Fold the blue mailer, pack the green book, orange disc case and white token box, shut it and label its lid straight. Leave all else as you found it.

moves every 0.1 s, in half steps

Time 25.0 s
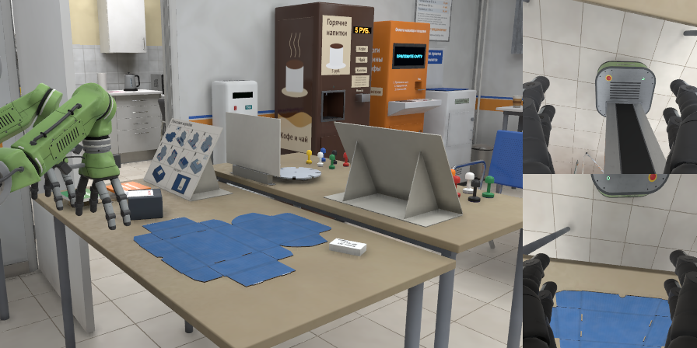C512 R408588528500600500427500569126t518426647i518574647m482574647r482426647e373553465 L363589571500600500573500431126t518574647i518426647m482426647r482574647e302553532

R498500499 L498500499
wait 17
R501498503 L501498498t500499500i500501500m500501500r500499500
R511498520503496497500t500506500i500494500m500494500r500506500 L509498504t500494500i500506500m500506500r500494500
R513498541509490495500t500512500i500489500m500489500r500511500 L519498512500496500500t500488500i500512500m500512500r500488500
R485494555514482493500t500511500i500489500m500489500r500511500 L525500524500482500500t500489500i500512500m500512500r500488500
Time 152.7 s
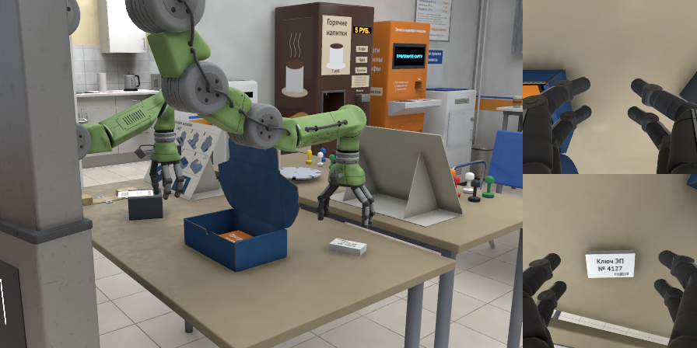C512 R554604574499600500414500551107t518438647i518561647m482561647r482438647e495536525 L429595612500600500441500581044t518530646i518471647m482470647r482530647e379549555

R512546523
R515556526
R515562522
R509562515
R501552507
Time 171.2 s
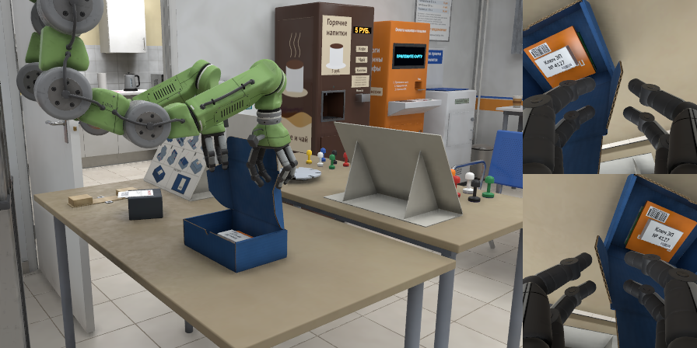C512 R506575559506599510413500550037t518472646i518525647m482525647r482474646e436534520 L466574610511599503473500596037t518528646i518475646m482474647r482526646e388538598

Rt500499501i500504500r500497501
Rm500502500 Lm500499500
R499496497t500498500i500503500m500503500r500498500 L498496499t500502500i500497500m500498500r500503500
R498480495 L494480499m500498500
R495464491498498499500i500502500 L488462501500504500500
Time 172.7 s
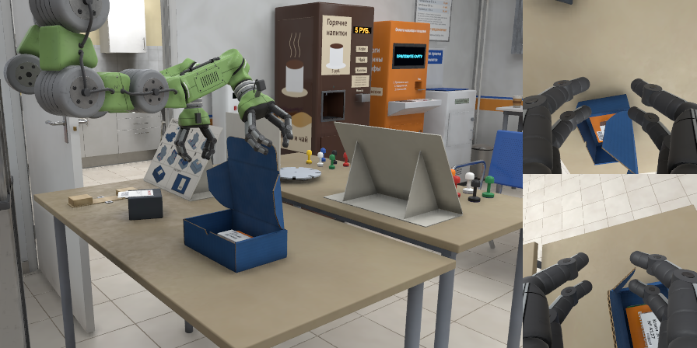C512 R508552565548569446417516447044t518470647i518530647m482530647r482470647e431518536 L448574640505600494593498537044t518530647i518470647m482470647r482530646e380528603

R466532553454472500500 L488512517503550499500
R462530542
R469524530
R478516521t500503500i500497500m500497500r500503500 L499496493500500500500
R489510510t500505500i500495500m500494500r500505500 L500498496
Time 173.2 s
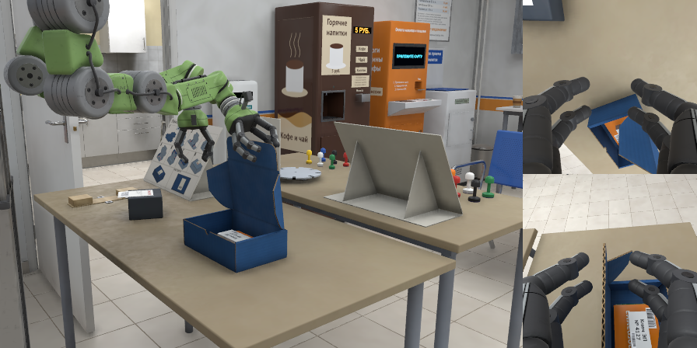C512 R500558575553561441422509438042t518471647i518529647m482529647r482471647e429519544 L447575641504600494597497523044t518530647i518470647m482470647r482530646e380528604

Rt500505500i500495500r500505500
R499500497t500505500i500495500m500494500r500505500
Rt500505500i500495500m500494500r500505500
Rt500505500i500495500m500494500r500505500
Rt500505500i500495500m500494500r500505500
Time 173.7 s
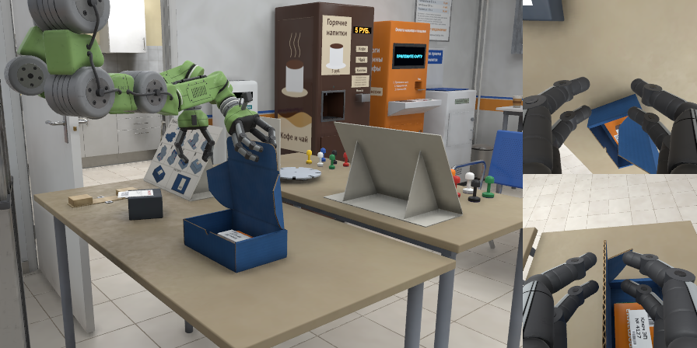C512 R500558575553561442422509438026t518479647i518521647m482520647r482479647e429519544 L447575641504600494597497523044t518530647i518470647m482470647r482530646e380528604

Rt500505500i500495500m500494500r500505500
Rt500505500i500495500m500494500r500505500
Rt500505500i500495500m500494500r500505500
Rt500505500i500495500m500494500r500505500
Rt500505500i500495500m500494500r500505500
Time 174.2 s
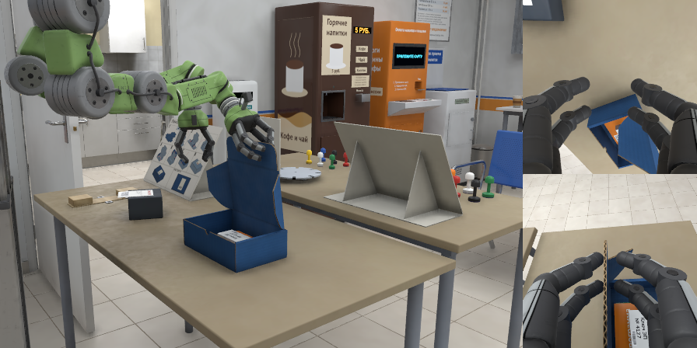C512 R500558575553561442422509438011t518487647i518514647m482511647r482486647e429519544 L447575641504600494597497523044t518530647i518470647m482470647r482530646e380528604

Rt500505500i500495500m500494500r500505500
Rt500505500i500495500m500494500r500506500
Rt500505500i500495500r500506500 L499498497
Rt500505500i500494500m500498499r500506500
Rt500501499i500498499m500496498r500502499
Rt500513493i500480490m500477488r500520489
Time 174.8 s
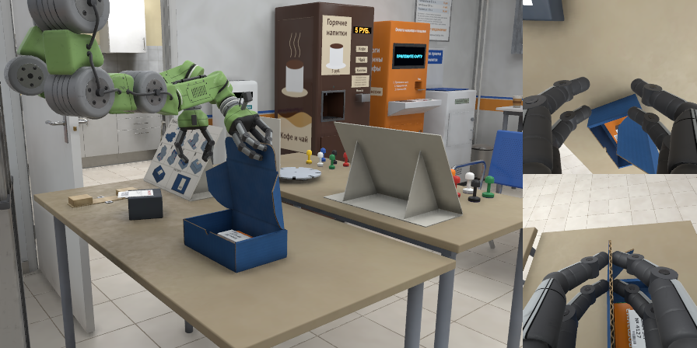C512 R500558575553561442422509438000t518493647i518509648m482508648r482492648e429519544 L447575641504600494597497523044t518530647i518470647m482470647r482530646e380528604

Rt500525483i500464474m500461472r500536474
Rt500533476i500455462m500453459r500546461
R497498497502500496500i500457464m500454460r500545462
R489502491514500482500r500544463
R478506481529500463500t500531478
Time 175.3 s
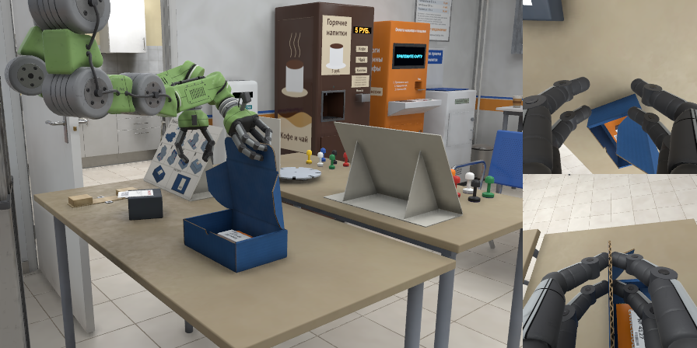C512 R500559575556561444423516439000t518495645i518506646m482505646r482494646e427521542 L447575641504600494597497523044t518530647i518470647m482470647r482530646e380528604

R466516472544500445500
R460526467555500430500
R460536467560500423500
R467542470563502421500
R475546478565502421500e467548425
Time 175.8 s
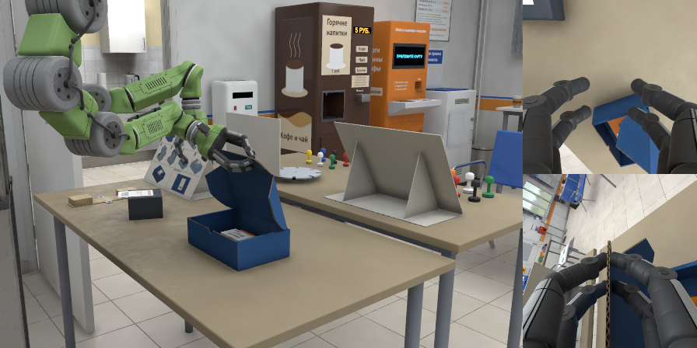C512 R491565568588535469455582464000t518494646i518506645m482506646r482494646e410541515 L447575641504600494597497523044t518530647i518470647m482470647r482530646e381528604

R479550482563500421500
R486552487563498421500i500459466m500454461r500543464
R492552492562498422500
R499548497558498427500
R507542503552498436500
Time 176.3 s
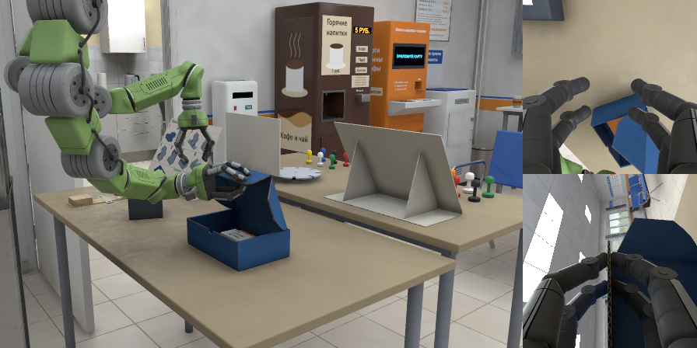C512 R488575565596486475518598513000t518494646i518506645m482506646r482494646e410552517 L447575641504600494597497523044t518530647i518470647m482470647r482530646e381529604

R510530507541498450500
R508520506529500464500
R507516505523500473500e541474596
R505510504517498481500e535470581
hold
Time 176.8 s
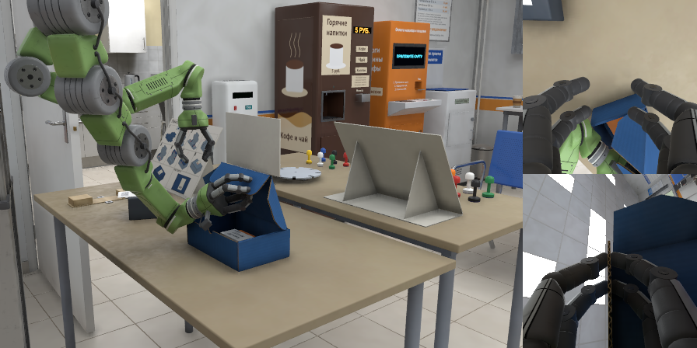C512 R491581567584457467554573542000t518494646i518506645m482506647r482494646e420548542 L447575641504600494597497523044t518530647i518470647m482470647r482530646e381529604

R496498498498500505500t500518490i500476486m500472484r500525485e490506478
R493492495488500519500t500501500i500499500m500499500r500500501e467526426
R491484492482500527500t500499500i500501500m500501500r500499500e460528406
R491482490478500530500t500499500i500501500r500499500e465514415 Le500500500
R492482492476500531500t500499499i500502499m500501499r500499499
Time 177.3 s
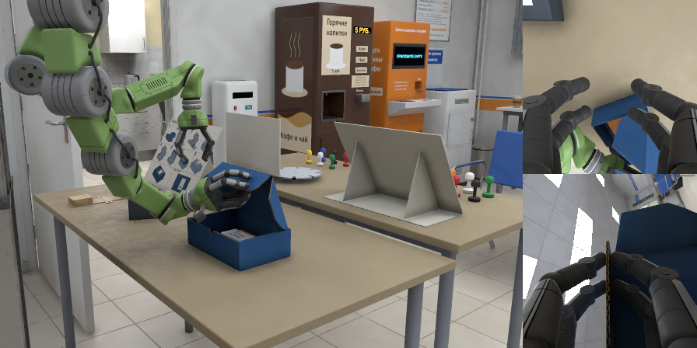C512 R490579567590468470541585532001t518490647i518507646m482508647r482491647e414552526 L447575641504600494597497523044t518530647i518470647m482470647r482530646e381528604

R495474496467500540500t500499499i500503500m500501499r500498499
R499462497457498553500t500493499i500509500m500511499r500491499
R504452502451498562500t500485500i500514501m500516500r500484500
R507452505450500563500t501478499i500518501m500519500r500482500
R496454498457500553500t500485500i500515501m500514501r500486501
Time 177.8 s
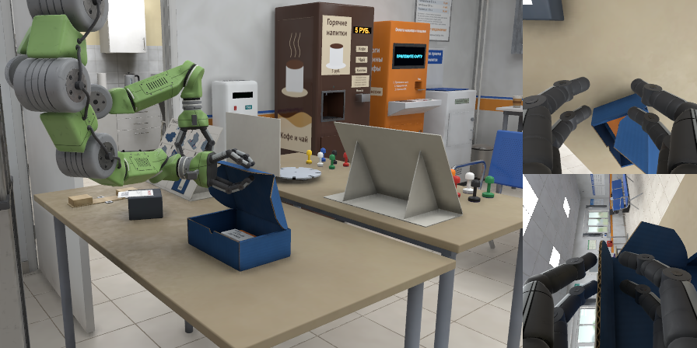C512 R490571567597502476498600499023t518479646i518517646m482519646r482480646e408549510 L447575641504600494597497523044t518530647i518470647m482470647r482530646e381529604

R480458485469498537500t500494500m500508500
R479472484482498521500t500501501
Rr500499500
hold
R500498500500502500500
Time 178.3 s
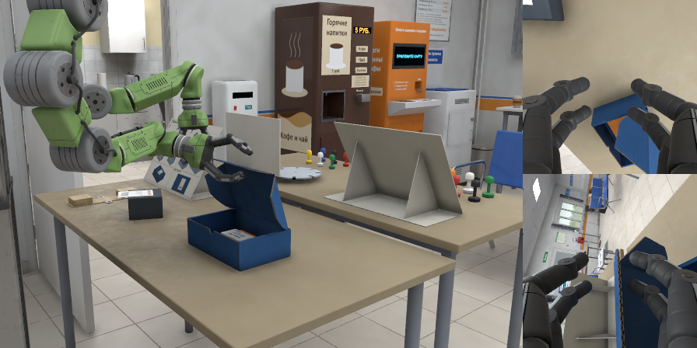C512 R487564565595521475474594479044t518470647i518529647m482530647r482470647e407546506 L447575641504600494597497523044t518530647i518470647m482470647r482530646e381529604

hold
hold
R481492483
R467484466498500504500
R480478450492494527500
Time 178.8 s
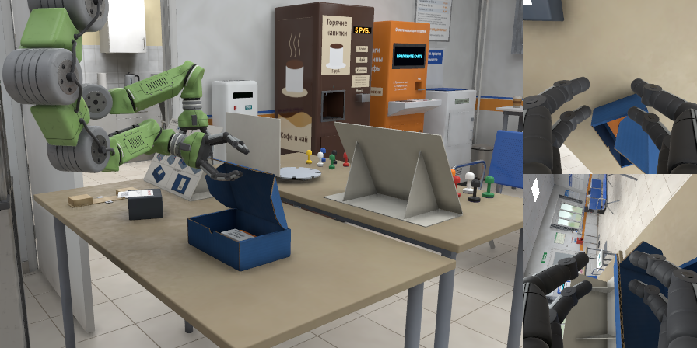C512 R484563562594522475472594479044t518470647i518530647m482530647r482470647e406545503 L447575641504600494597497523044t518530647i518470647m482470647r482530646e381529604

R507474444488484553500
R543476451486476572500
R572482464485468579500
R587486475490460578500
R590490478496456575500 L502502501
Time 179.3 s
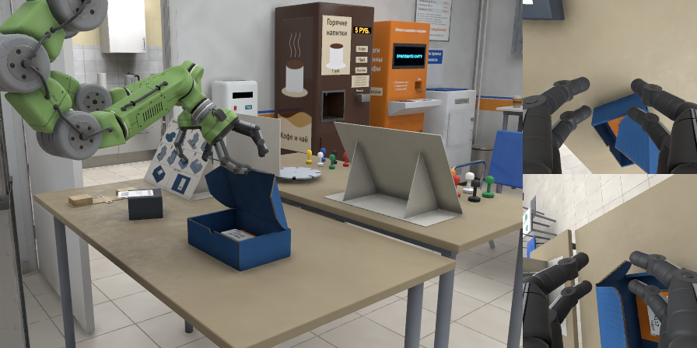C512 R496559550567574490430556456044t518470647i518530647m482530647r482470647e405536503 L447575641504600494597497523044t518530647i518470647m482470647r482530646e381529604

R586500483501452568500 L509506489495500496500
R581512490505450563500 L518510475491500492500
R568526499509452559500 L523512467489500491500
R553540508514454552500 L530514461489500491500
R542552514518456549500 L536516457489500491500
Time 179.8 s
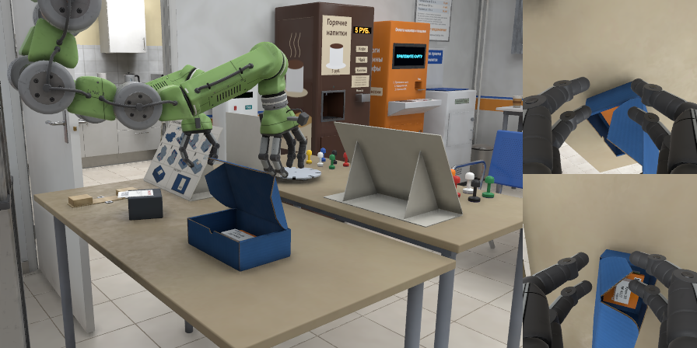C512 R515565550513598513436519426044t518470647i518530647m482530647r482470647e437523516 L453578634511599486597493524044t518530647i518470647m482470647r482530646e381532604

R530566515520456548500 L541518457487500490500
R520574515523460543500 L543518457486500487500
R508564512517476525500 L537516466486500487500
R495548511508492508500 L529512473486500487500
R475528522500498500500 L528504466
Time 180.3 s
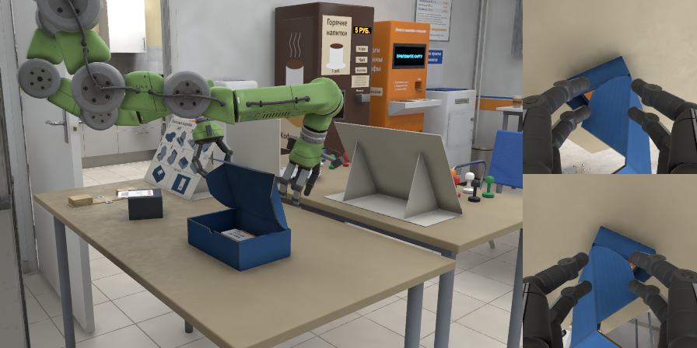C512 R520582554478594527454515413044t518470647i518530647m482530647r482470647e458519518 L465583624520595474596487525044t518530647i518470647m482470647r482530646e384536604

R460508537 L527500457497500497500
R458500541 L526500457
R464504532 L522502459
R472508518 L512506468
R477508507 L501508477
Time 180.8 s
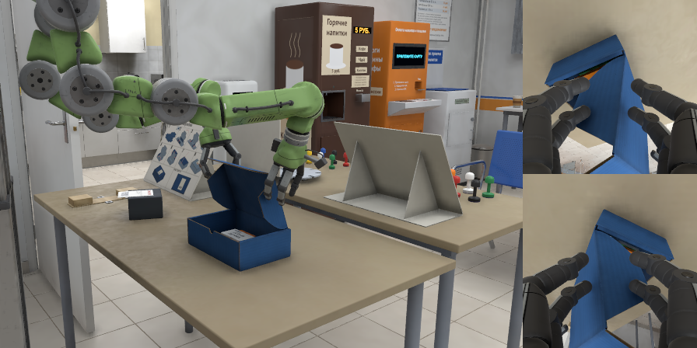C512 R511584562479594526454514412044t518470647i518530647m482531647r482470647e451523520 L471584613521594473596486525044t518530647i518470647m482469647r482530646e386538603

L496504485
R490502498 L494502493
R486512492 L486510492
R479524484 L479524484m500501500
R475532482m500499500 L476532481
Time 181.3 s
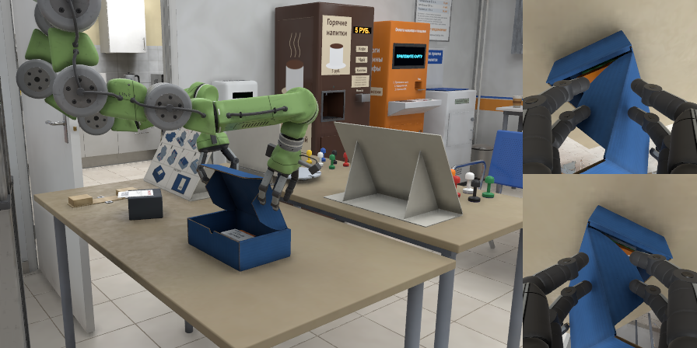C512 R507588561478594526454514412044t518470647i518530647m482531647r482470647e447525519 L468587610521594473596486525044t518530647i518470647m482469647r482530646e383539601

R479532484 L479532484m500502500
R481534488m500498500 L482534486
R485532489 L487532490
R488530493 L490530493
R491528496 L492528494
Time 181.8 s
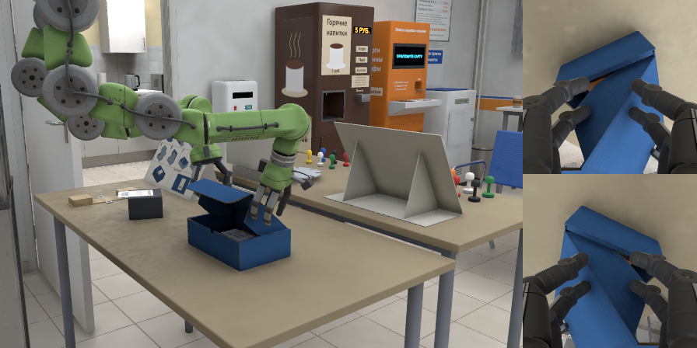C512 R503596558478594527454515412044t518470647i518530647m482531647r482469647e443530517 L464596606521594473596485525044t518530647i518470647m482469647r482531646e378542599

R495516498 L495516496m500503499
Rm500497500r500502500 Lm500504499r500498501
Rm500496500
Rr500503500
R499496497t500497500i500503500m500499499r500499500 Lm500505499
R505476493t500496500i500504500m500500499r500498500
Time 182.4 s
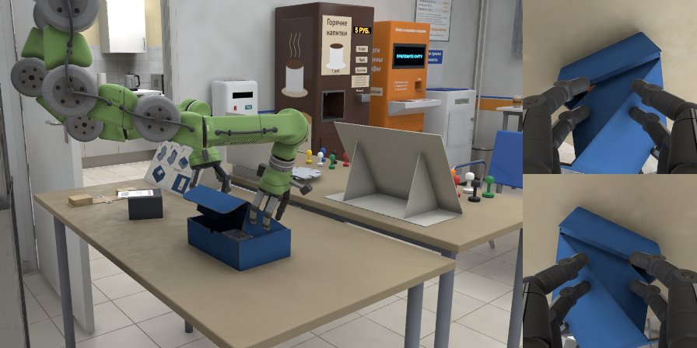C512 R502598557478594527454515412044t518470647i518530647m482531647r482468647e443530517 L464598606522594473596485525044t518530647i518470647m482468647r482531647e377543598

R510452487i500504500m500501499 L498498499r500497500
R496426485494506499500m500502499r500498500 Lm500505499
R474412484487512499500m500502500 L500498500m500505499
R461404489484516497500m500502500 L498496499
R454408495479520497500 L498496499
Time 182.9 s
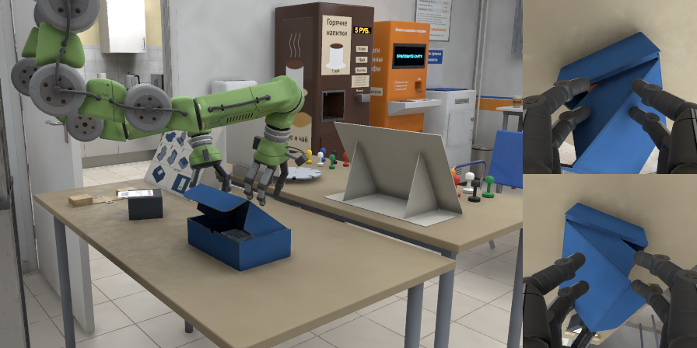C512 R499579553482596521447509416052t518466647i518534647m482533646r482466647e437524515 L464598606522594473596485525044t518530647i518470647m482470646r482531647e377543599

R444428519479522497500e464484508 Lm500505499r500496499
R435450544479522497500e463490514 L501498498e504506502
R432476562477522497500 L501496498
R431498573478522495500 L500496500r500495499
R437526569480522496500 L500498500e502492501
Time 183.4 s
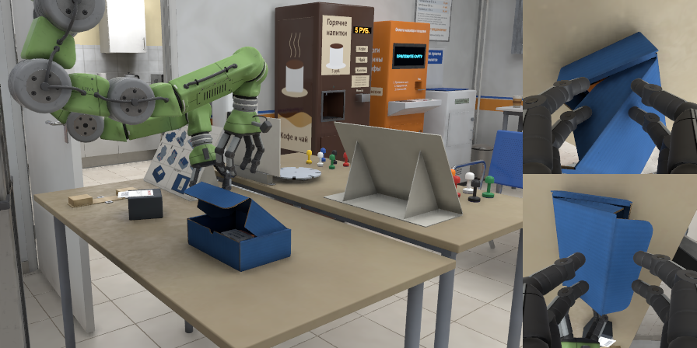C512 R483568565490599504430496428052t518466647i518534647m482534646r482466647e427522519 L464597606521594473596485525044t518530647i518470647m482471646r482531647e378543599

R449546556483522495500 L500496500m500503500e502490501
R470552533487516494500
R490548509493508497500 L499494502
R498526499498504499500 L504478517m500502500
R499508497 L511462535503502499500
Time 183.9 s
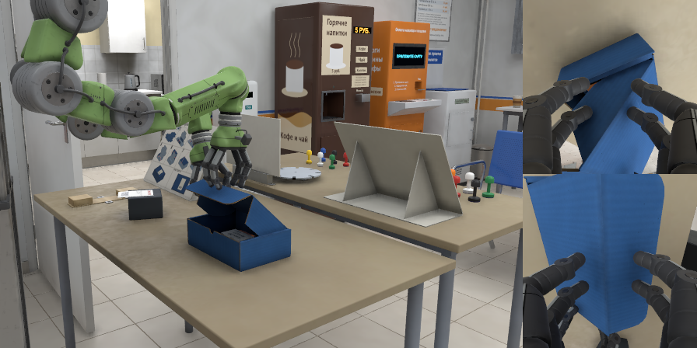C512 R476579573493600494422491438052t518466647i518534647m482534646r482466647e426529523 L464595608521594473596485525044t518530647i518470647m482472646r482528646e378542599

R499500497 L535452550506514496500m500501500r500499500
L563452556513528495500t500497500i500503500m500503500r500498500
L585468535516534494500t500495500i500505500m500504500r500496500
L596490505516534494500t500495500i500505500
L594512474518534495500t500498500i500502500m500500501r500501500
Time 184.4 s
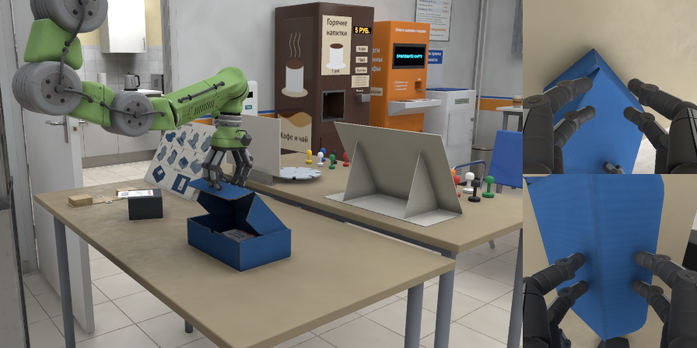C512 R476580573493600495422491439053t518466647i518535647m482534646r482466647e425529523 L482586618519596478598480500036t518526647i518474647m482476646r482524646e398535606

L589530452518534493500t500492498i500513497m500512497r500489497
L580542441517536492500t500498500i500502500m500501500r500499501
R497500497501500498500 L571554442516534494500t500493498i500510497m500510497r500491498
R502514501506500492500 L552574451513528495500t500502501i500496501m500495501r500504501
R505528504513500486500 L528590462511522496500m500496501r500503501
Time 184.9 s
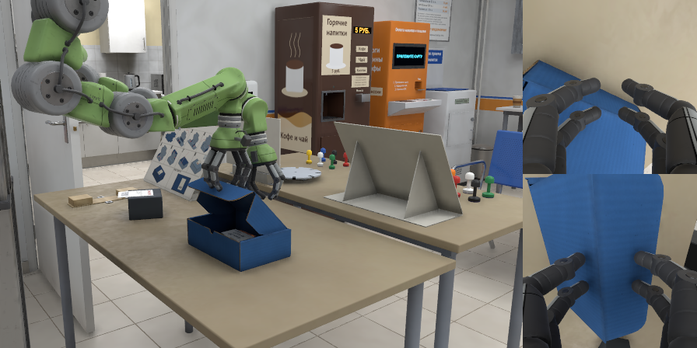C512 R477581573496600496421494438053t518466647i518535647m482534646r482466647e424531522 L503599605517598486592479466021t518520645i518482645m482483645r482518645e416531603

R506530507514500484500 L506582472506514496500
R506528507514500484500 L494558480
R510528511m500499501 L490532487
R513530510502500496500i500498500 Lr500501500
R500536500510500487500 Lm500496501
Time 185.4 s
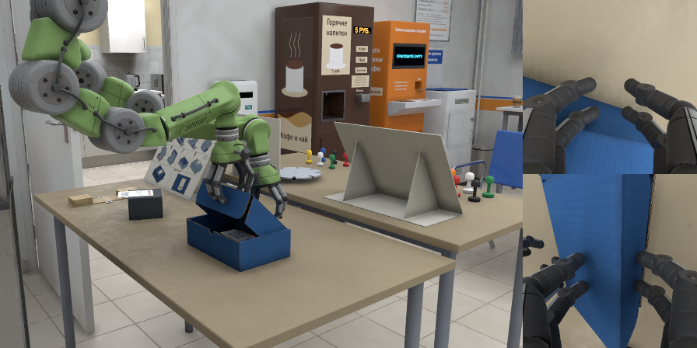C512 R479589575505600505422507438054t518466647i518536647m482536647r482466647e421538519 L505611602518598488589479459030t518523647i518477646m482481646r482522647e419533601

R484544486521500472500i500496500 Lm500495501
R474544480527500464500m500496500 Lm500494502
R474540480529500464500i500495500m500495500 Lm500493502
R480532485519500476500 Lm500493502
R487524490510500487500t500498500i500499500m500499500r500498500 Lm500494501
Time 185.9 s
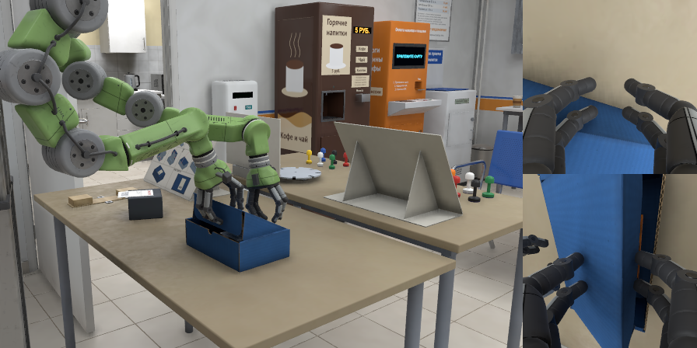C512 R475599572530592524428539443054t518464647i518535647m482535647r482465647e403546501 L504612601518598488589479459030t518523647i518477646m482478647r482523647e418534601

R489522491508500491500i500500499m500500499
R485522489508500492500i500501499r500499499
R487512490495500507500 Lm500496500
R492502494480500526500 Lm500497500
R495504498472500534500t500505499i500493499m500493499r500507499
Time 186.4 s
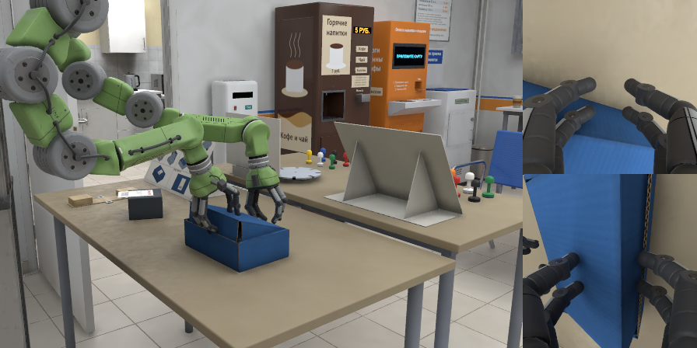C512 R473603570530592524427538443062t518460647i518537646m482538646r482460646e403547500 L504612601518598488589479460030t518523647i518477646m482475647r482523647e418534601

R495510498472500534500t500508499i500490499m500490499r500510499 Lm500499500
R495514498476500531500
R496514498479500528500t500507499i500491499m500491499r500512499 Lm500501500
R496516498481500522500t500508499i500490499m500489499r500514499
R498512499486500516500t500508499i500489498m500489498r500513499 Lm500501500
